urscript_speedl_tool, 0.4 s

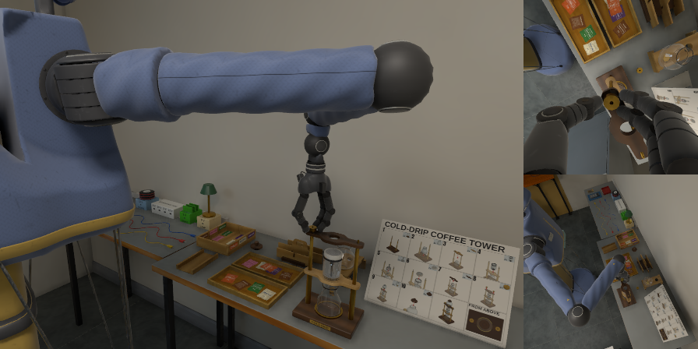R 172 426 1023, 1 100 0, 89 -1 45, 25, tips 0 -25 176, 15 23 177, -15 21 177. Base. Camera 735, 1 25 97, 100 -2 0

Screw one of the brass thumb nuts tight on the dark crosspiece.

speedl(in_tool([0.000, 0.000, -0.002, 0.01, 0.00, -0.09]), a=5)
rq_move(184)
set_thumb([0.000, -0.013, -0.001])
set_index([0.000, 0.012, -0.001])
set_middle([0.000, 0.015, -0.001])
set_base([0.000, 0.000, 0.000])
